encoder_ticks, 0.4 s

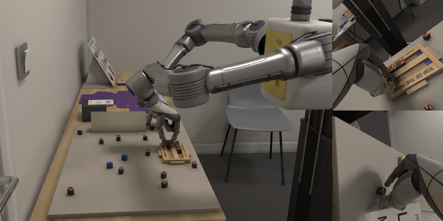R joints 59 76 -95 98 -29 43 25, 523 -253 41, 41 36 -84, -65 76 1, 12, tips 15 31 134, 17 70 136, 7 47 81, -11 43 71. L joints 75 22 -76 91 114 -91 -98, 482 -38 58, 0 0 -100, 100 0 0, 4, tips 16 -36 135, 17 -65 136, 7 -48 73, -10 -45 65. Torso joints 716. Base. Camera 646 1223 577, -11 -95 -31, -99 11 3
2716,2911,967,3164,1713,2534,2336,12,15,31,134,17,70,136,7,47,81,-11,43,71,2906,2295,1184,3083,3346,1017,929,4,16,-36,135,17,-65,136,7,-48,73,-10,-45,65,716,0,0,2048

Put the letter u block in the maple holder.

2711,2908,967,3161,1713,2532,2331,12,16,31,134,17,70,136,7,47,81,-11,43,72,2899,2286,1179,3073,3336,1021,922,0,16,-42,133,17,-61,135,7,-47,73,-10,-45,65,717,0,0,2048
